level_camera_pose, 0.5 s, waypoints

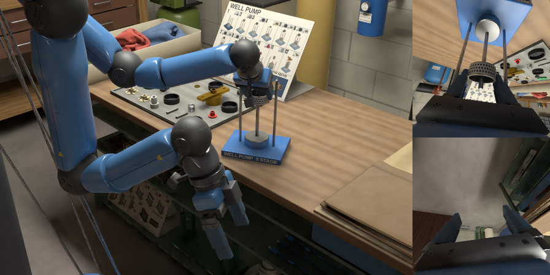R 40 660 783, 34 93 -13, 35 0 94, 94. L 138 603 1335, 23 74 63, -94 0 35, 57. Base. Camera 794, -1 49 87, 100 2 0
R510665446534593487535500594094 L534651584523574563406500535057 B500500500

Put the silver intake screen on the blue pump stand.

L534674584523574563406500535052
